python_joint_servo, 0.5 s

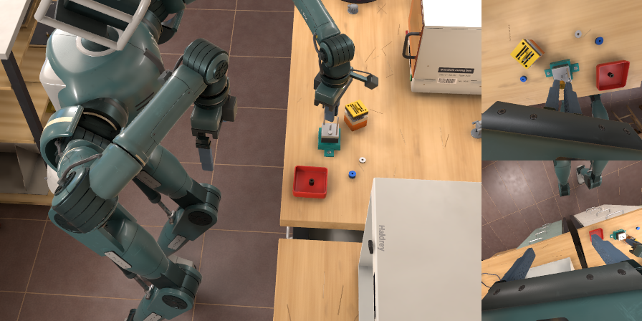R joints 148 49 -105 108 -45 106 -119, 320 -206 372, 0 0 -100, 0 100 0, 110. L joints 107 27 -112 86 -74 77 35, 513 126 106, 0 0 -100, -32 -95 0, 11. Torso joints 374. Base. Camera 586 -1044 1448, -15 59 -79, 98 20 -4
right.servo_j([2.591, 0.848, -1.839, 1.889, -0.777, 1.849, -2.076])
right.gripper.move(0.110)
left.servo_j([1.861, 0.471, -1.954, 1.494, -1.287, 1.350, 0.617])
left.gripper.move(0.011)
torso.move(0.374)
base.move(0.000, 0.000, 0.000)

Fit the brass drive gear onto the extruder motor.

left.servo_j([1.835, 0.469, -1.965, 1.498, -1.308, 1.323, 0.623])
left.gripper.move(0.000)
